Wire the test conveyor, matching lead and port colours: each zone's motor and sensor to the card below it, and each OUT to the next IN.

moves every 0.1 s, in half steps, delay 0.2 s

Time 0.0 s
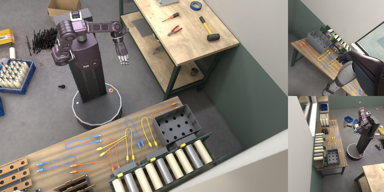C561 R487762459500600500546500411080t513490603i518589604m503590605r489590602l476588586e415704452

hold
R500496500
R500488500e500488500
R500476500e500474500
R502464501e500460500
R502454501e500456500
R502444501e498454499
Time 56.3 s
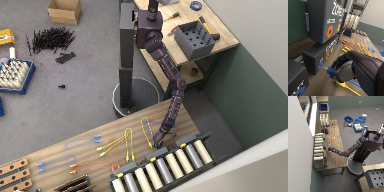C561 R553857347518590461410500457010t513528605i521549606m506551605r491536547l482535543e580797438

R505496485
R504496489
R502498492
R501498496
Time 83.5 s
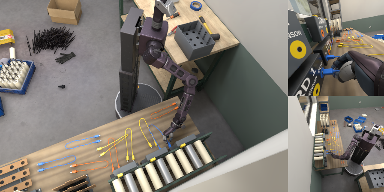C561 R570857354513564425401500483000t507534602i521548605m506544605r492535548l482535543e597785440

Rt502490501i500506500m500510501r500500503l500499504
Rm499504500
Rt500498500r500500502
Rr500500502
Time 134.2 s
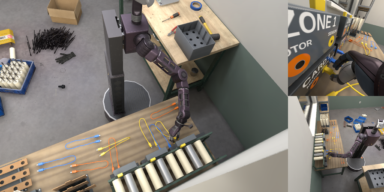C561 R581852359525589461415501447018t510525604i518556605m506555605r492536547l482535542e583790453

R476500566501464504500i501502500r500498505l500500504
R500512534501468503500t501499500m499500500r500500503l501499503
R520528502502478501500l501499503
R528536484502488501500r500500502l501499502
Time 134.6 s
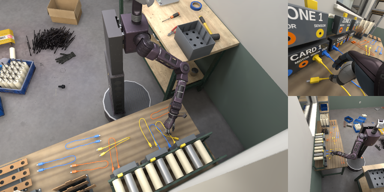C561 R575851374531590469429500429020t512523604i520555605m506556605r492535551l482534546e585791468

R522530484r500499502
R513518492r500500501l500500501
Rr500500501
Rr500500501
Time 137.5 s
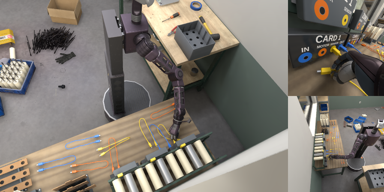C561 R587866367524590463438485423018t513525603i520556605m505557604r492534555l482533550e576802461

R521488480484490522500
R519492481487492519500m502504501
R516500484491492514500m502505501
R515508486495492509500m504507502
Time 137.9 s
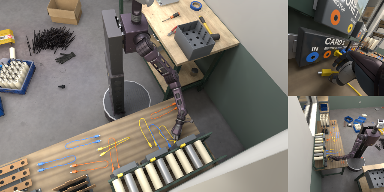C561 R589865364514589457443471423024t512520605i520558605m502555605r492534555l482533550e571806459

R513510487
R511508487501494504500m506506501
hold
Rm507503500
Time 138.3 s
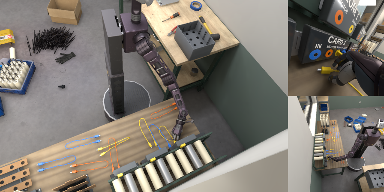C561 R590867364510588453445466424026t512520604i520558605m501560606r492534555l482533550e567809455

Rm508502500
Rt500499500
Rt500499500m508502500
Rm508501500
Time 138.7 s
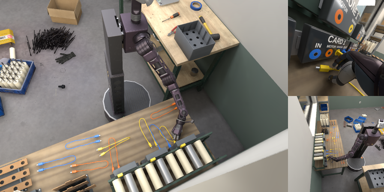C561 R590867364510587453444466425026t513521604i520558605m502560606r492534555l482533550e567809455

hold
Rt499499500
Rm508501499
hold
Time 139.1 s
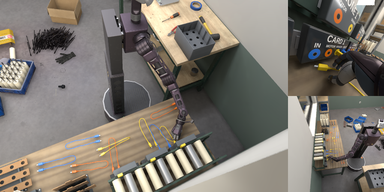C561 R589867364510587452443466425026t514520604i520558605m503559606r492534555l482533550e567809455

Rt498499500m509501499
Rm509502500
Rm509502500
R516500484t498501500i500498500m506499500
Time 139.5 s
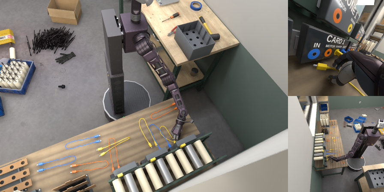C561 R589867365511587452443466425025t514520604i520558605m504558605r492534555l482533550e567809455

R516498501507490504500t499505499m502498499
R517494520510490501500t500515496i499493499m501494498r500500498l500501498
R520492530513494498500t502524492i499489497m500489496l501500498
R523488533512500495500t503523491i499488496m501486495r500500497l501500498e537474529
R517486526511510491500t499489503i501504501m501503502r500500502l500500501e533470515
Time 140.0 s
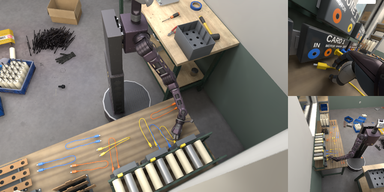C561 R590867366512588454444468424019t513526603i520556605m504558604r492534555l482533549e568809459

R512486521511516485500r500500502
R510486516510522482500
R508488515508524482500t500492502i500503501l500500501
R510488516506522481500t500497501
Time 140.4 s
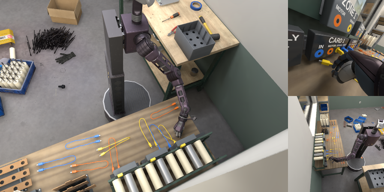C561 R594865371517590461438479425010t513530602i520553604m506553604r492534555l482533549e575803463

R510488516506522481500
R510490514506520483500
R509490511504518487500
R505492510501514490500
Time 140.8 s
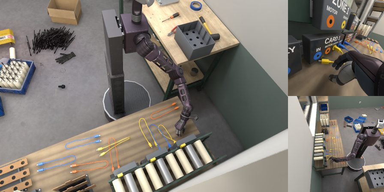C561 R597863374522590462424491435021t513522604i520556605m506556605r492534555l482533550e578800464

R504494508501510492500
R501496504502506494500
hold
R497498501
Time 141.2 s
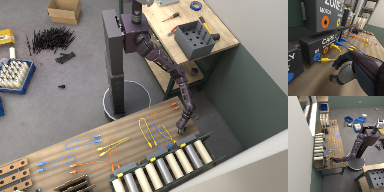C561 R598861376526588461418499443021t513522604i520556605m506556605r492534555l482533550e580798464

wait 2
Ri498508500m497494501
Ri497512501m498489495
Ri498512501m499489495
Ri499511500m501489495
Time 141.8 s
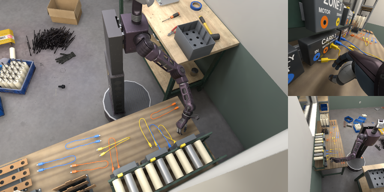C561 R598861376526588461417500444022t513522604i519558605m505556606r492534555l482533550e580797464

Ri500509500m501490494
Ri500507500m500491494
Ri500505500m500491493
Ri500504500m500492493
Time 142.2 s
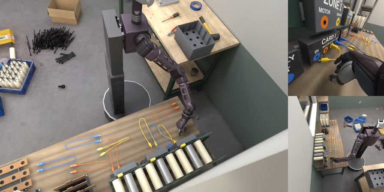C561 R598861376526588461417500444022t513522604i517573606m505541599r492534555l482533550e580797464

Ri500504500m500492492
Ri500504500m500493492
Ri500504500m500493492
Ri500504499m500494491
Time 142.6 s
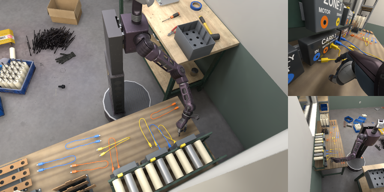C561 R598861376526588461417500444020t513522604i518580606m504529589r492534555l482533550e580797464

Ri500506499m500496493
Ri500505498m500497494
Rm500498495
Ri500503499m500499495
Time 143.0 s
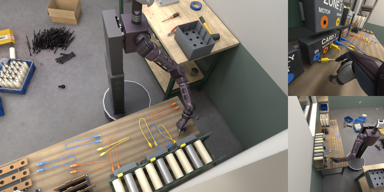C561 R598861376526588461417500444019t513521605i518584606m504523581r492534555l482533550e580797464

R498498499i500499500m500499495
Ri500499501m500500496
Ri500499500m500500496
R499498502m500500496
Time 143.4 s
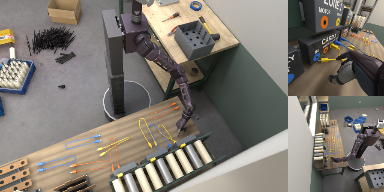C561 R598861376526588461417500444021t513521605i518588604m504522576r492534555l482533550e580797464

Ri500501500m500500496
R501500498498500499500i500499501m500500496
R505502491i500499500m500501496
R510504482498500499500i500501500m500501497
R514504475497500497500m500501497
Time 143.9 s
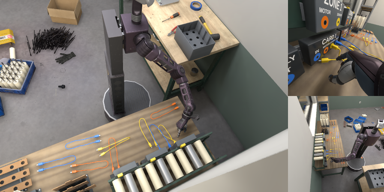C561 R599861375526588461417500444021t513522605i518588605m504523570r492534555l482533550e580797463

R516508471i500501500m500501497
R516510471497500497500i500501500m500501497
R514512475m500502497
R509514484m500502497
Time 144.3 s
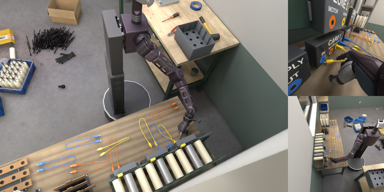C561 R602863369527587459417500445022t513522605i518589604m504525565r492534555l482533550e576798453

R502514492m500502497
R499512497m500502497
R499506502m500502497
Rm500502497
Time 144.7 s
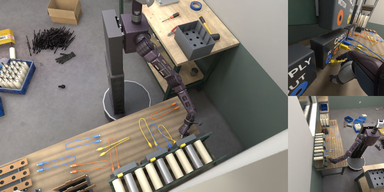C561 R603866366528587458417500445023t513522604i518589604m504527562r492534555l482533550e574798446

Ri500499500m500502497
Rm500502497
Rm500502497
Ri500503499m500502498
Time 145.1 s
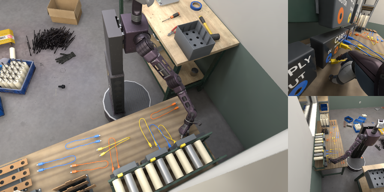C561 R604867366528587458417500445024t513522604i518589604m504529558r492534555l482533550e573798445

R498500506i500505498m500502498
R499500510i499505498m500503498
R497500516i499505498
R497500522i498504498
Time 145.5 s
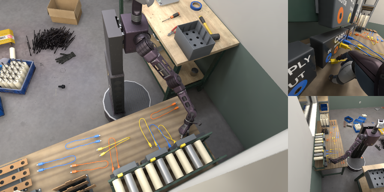C561 R604867367528587459417500444026t512522605i518590604m504532555r492534555l482533550e573798445

R495498530i498501499
R495498536i498496502
R496498539i499495502e514502547
R500500540i500495502e513500544
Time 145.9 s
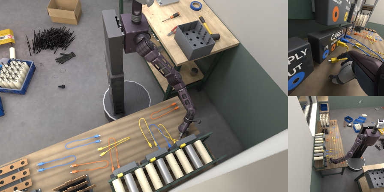C561 R603867372528587459417500444029t513522604i517594602m504534554r492534555l482533550e575800452

R503500541i501495502e510500541
R505500542i501498501e507500538
R506498540i501500500
R505498537i500502499
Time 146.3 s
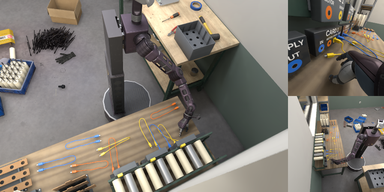C561 R604867380528587459417500444026t512522605i517588605m504534554r492534555l482533550e577800462

R504498533
R503498528
R502498520
R500498513
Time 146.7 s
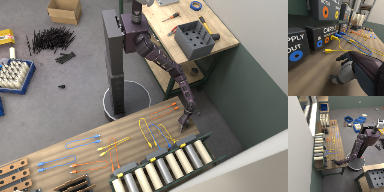C561 R605867387528587459417500444025t512522604i517586605m504534554r492534555l482533550e578800469

R499498508
hold
hold
hold
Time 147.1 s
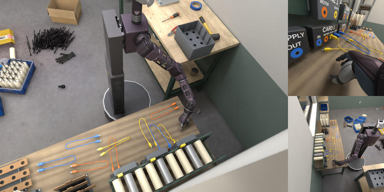C561 R605867389528587459417500445025t512522604i517586605m504534554r492534555l482533550e578800471

R495494490501500498500
R492488480501500496500
R489482469504500495500
R487480462504500495500
R483484455504500493500
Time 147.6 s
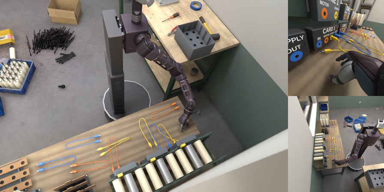C561 R605865386529587459417502444025t512522604i517586605m504534554r492534555l482533550e579800471

R483490448
R482494446504500495500e500488448
R482496446504500495500
R486502453502500494500
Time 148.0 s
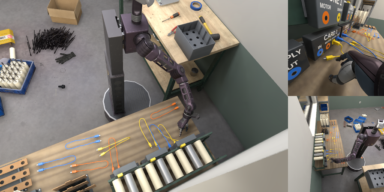C561 R602863376532587462417506445025t512522604i517586605m504534554r492534555l482533550e580798464

R486508460501500496500
R491516476
R495522490
R498520499
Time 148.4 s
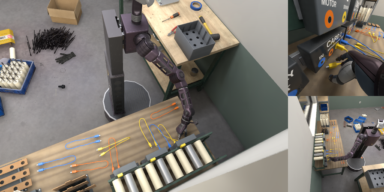C561 R599864367535586463417510445025t512522604i517586605m504534554r492534555l482533550e578797454

R497514503
R499506508
R502500513
R503498522
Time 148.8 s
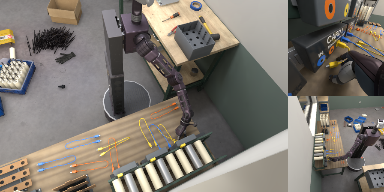C561 R599868366535586463417510445025t512522604i517587605m504534554r492534555l482533550e575799451

R503498528
R505498537
R507498542i501503499
R509498545
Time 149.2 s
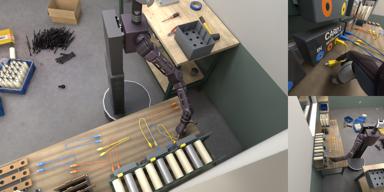C561 R600868371535586463417510445025t512522604i517587605m504534554r492534555l482533550e576799454

R509498545i500502499e512494540
R507500542
R505500535
R503498528i500503499
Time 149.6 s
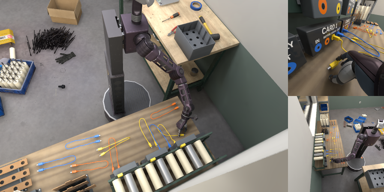C561 R602868380535586463417511445026t512522604i518588605m504534554r492534555l482533550e579799463

R502498520
hold
R499498504
hold
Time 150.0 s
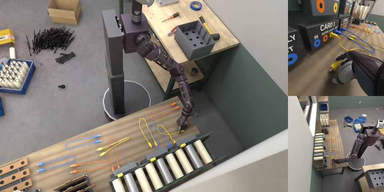C561 R603868385535586463417510445026t512522604i518589604m504534554r492534555l482533550e580799469

hold
hold
R498490499
R496482499
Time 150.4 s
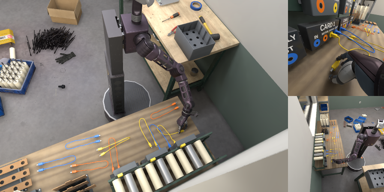C561 R603868385535586463417510445027t513522604i518590604m504534554r492534555l482533550e580799469

R496474499496500505500
R498470499493500508500
R500468500492500512500
R500472500492500512500
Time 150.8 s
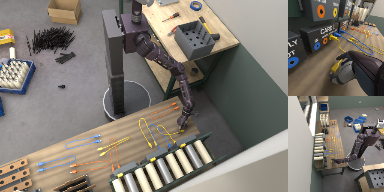C561 R602864384532586462417507445027t513522604i518590604m504534554r492534555l482533550e581797471

R499484502
R497494501
hold
hold
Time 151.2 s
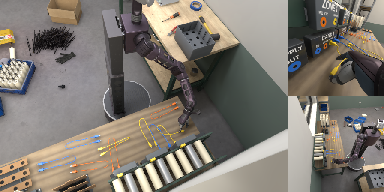C561 R602860384528587459417500445027t513522604i518590604m504534554r492534555l482533550e581797472

hold
R499498502t500492500i502488501m500503530
Rm501530552
Ri502487500m501532546
Ri501489500
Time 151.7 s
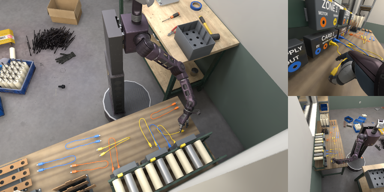C561 R602860384528587459417500445025t512519605i519582606m504531570r492534555l482533550e581797472

Ri500488500
Rt500502499i500499500m500501500
Rt501512498i499498500m500495499r500500498l501500499
Rt500503500i500498500m500499500r499500500l501500500
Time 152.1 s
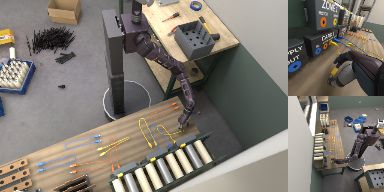C561 R602860384528587459417500445038t513515604i520568605m505563605r492534555l482533550e581797472

R497490503t501510498i500491499m500496499r500500499l500500499
R493476508t500493501i500496500m500504501r500500501l500500501
R490468518500494500500e515476532
R482472528500486500500e516472547
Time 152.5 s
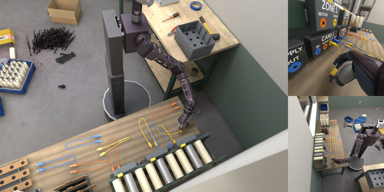C561 R602859384528587459417500444026t513523603i520564605m505560604r492534554l482533549e581797472

R479482539502476501500
R474492546502468501500
R470496547501462503500
R464498545501462504500
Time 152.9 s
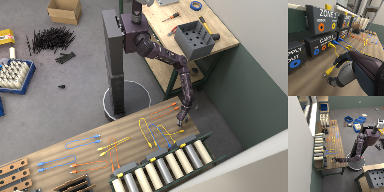C561 R599855392534587465426501432037t513515604i519564605m505564605r492534555l482533550e585790484

R459496535501462504500e469528549
R458496524501460503500e446562543
R457496509500458500500e439572524
R453496495500458500500e442570502
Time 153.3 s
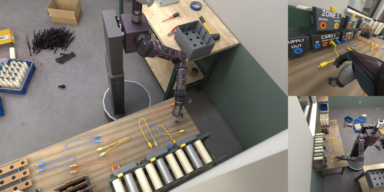C561 R592854399539588474444500417037t513515604i519564605m505564605r492534555l482533550e583790492

R454494481501458503500e450562479
R459494472501458503500e460552460
R471494465499460502500e476540446
R482494458499460502500e488528433
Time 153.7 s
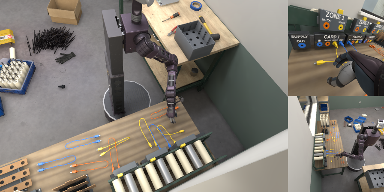C561 R583853398544589487470500404037t513515604i519564605m505564605r492534555l482533550e572804494

R498496455499460502500e491522424
R510498449499460502500e482522419
R519498447499460502500
R524498447499462502500
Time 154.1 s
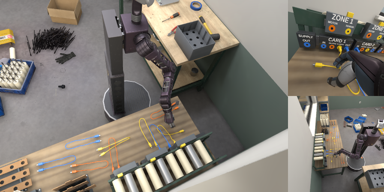C561 R581853389545590499499500400037t513515604i519564605m505564605r492534555l482533550e568811481

R526502454499466502500
R529510463500470500500
R530520478500480500500e476508457
R527526494500490500500e485506480
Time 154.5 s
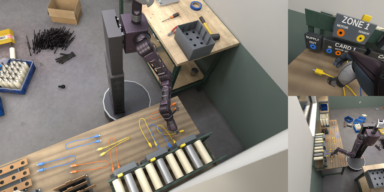C561 R586853379542590511525500403037t513515604i519564605m505564605r492534555l482533550e562815465

R520522504
R511510506
hold
hold
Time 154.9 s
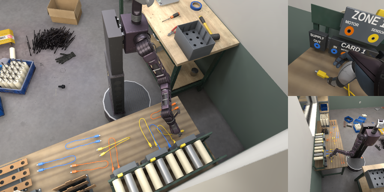C561 R591858377541590514532500405037t513515604i519564605m505564605r492534555l482533550e559816459

R506506506t500505500i500495500m500495500
R518514510500498500500
R529524516t500505500i500495500m500494500
R531528514500496500500t500504500i500495500m500496500
R525530512i500498499m500498499
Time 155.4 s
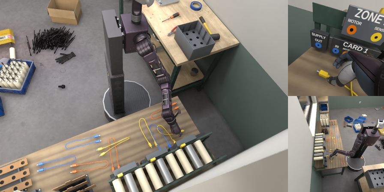C561 R592860378541590514532500405030t513518604i519561605m505561606r492534555l482533550e560815460

R515528507t500512497i500494499m500494498r500500498l500500498
R506524506t500504499i500498500m500497499r500499500l500500499
R501516503t501512496i500493499m500493498r500500499l500500499
R499508502t499495501i500502500m500502501r500500501l500500501
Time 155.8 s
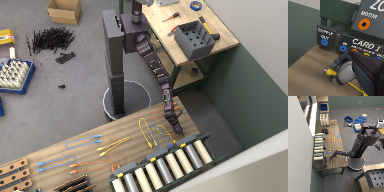C561 R598866380541590515534500406020t513523604i519556605m505556605r492534555l482533550e560816460

Ri500503501
Rt499493502i500504501m500504502
Rt500497501i500501500m500503501
hold
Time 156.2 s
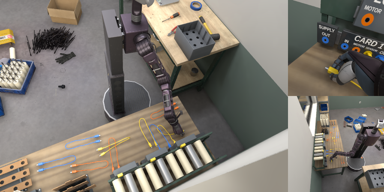C561 R598868381541590515534500406017t513525603i520555605m505554604r492534555l482533550e559816460

Rt500506500i500495500m500496501
Ri500496500
Ri500496500
Rt500504500i500495500m500494500
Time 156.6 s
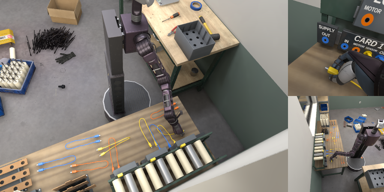C561 R598868380541590515533500406017t513524604i520554605m505554605r492534555l482533550e559816460

Rt500499500m500499499
Rt500503499i500499500m500497499
Rt501512496i499497498m499495497r500500499l501500499
Rt502520493i499493497m499491496r500500497l501500498
